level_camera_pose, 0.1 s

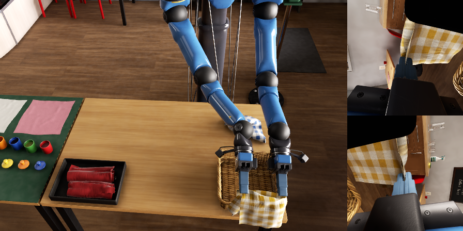R 212 942 546, -9 36 -93, -3 -93 -36, 4. L 342 942 533, -9 36 -93, 4 93 36, 2. Base. Camera 1156, -2 72 70, 100 3 0
R553736386491536407497407464004 L585735383491536407504593536002 B500500500

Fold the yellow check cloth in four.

R553740387491536407497407464006 L586740383491536407504593536006
